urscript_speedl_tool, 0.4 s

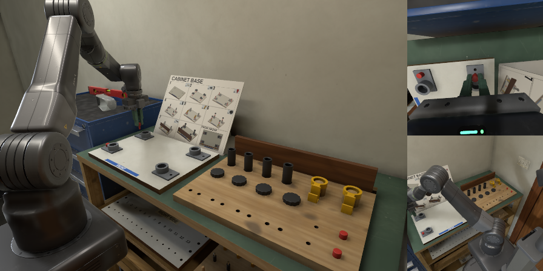R -309 361 1078, 0 100 0, 65 0 76, 13. Base. Camera 443, -1 37 93, 100 4 0

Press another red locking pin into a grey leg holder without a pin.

speedl(in_tool([0.005, 0.000, 0.003, 0.00, 0.00, 0.00]), a=5)
rq_move(255)
set_base([0.000, 0.000, 0.000])
